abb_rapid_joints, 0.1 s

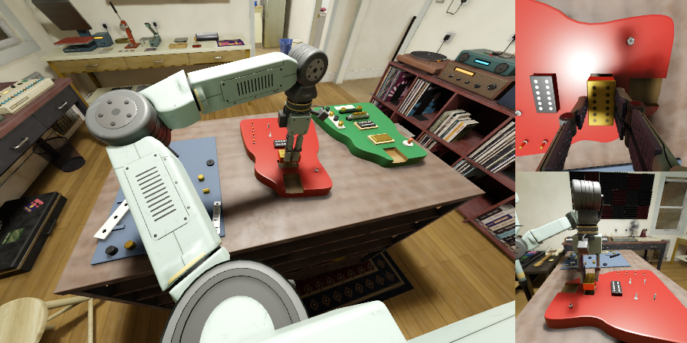R joints -28 111 77 107 66 96 17, 614 -221 99, 0 0 -100, -99 17 0, 37. Torso joints 618. Base. Head -14 48. Camera 233 -19 466, 65 -16 -74, -24 -97 0
MoveAbsJ [-28.5,111.1,76.6,107.1,65.8,95.8,17.2], vmax, fine, tool0;
g_MoveTo 36.6;
Set_torso [618.1];
Set_base [0.0,0.0,0.0];
Set_head [-13.9,48.0];

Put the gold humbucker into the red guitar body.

MoveAbsJ [-28.6,110.1,77.8,108.3,67.0,94.5,16.8], vmax, fine, tool0;
g_MoveTo 27.1;
Set_head [-13.8,48.0];
